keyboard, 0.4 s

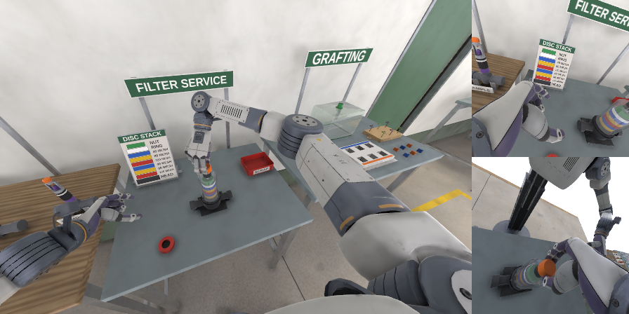R -112 409 416, -1 100 0, -19 0 -98, 28, tips 14 25 124, 24 69 125, 6 67 125, -10 43 56, -22 42 51. L -332 458 283, 59 64 48, 63 0 -77, 50, tips 15 -2 124, 15 -92 125, 6 -43 74, -10 -40 66, -22 -39 59. Base. Camera 647, 0 65 76, 100 0 0

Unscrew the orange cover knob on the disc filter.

R> r1 s1 q39 x15 thumb 1 2 0
